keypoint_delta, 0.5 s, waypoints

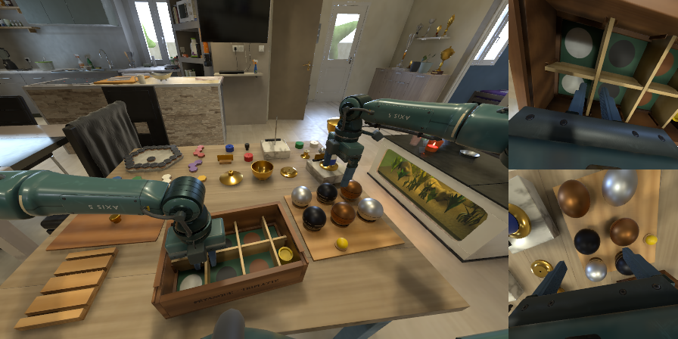R 266 336 467, 0 100 0, 15 0 -99, 103. L -117 419 216, 0 100 0, 97 0 23, 26. Base. Camera 485, 0 57 82, 100 0 0

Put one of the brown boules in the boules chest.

R518519428566499471434499527 L444421528497501511504501490 B500500500
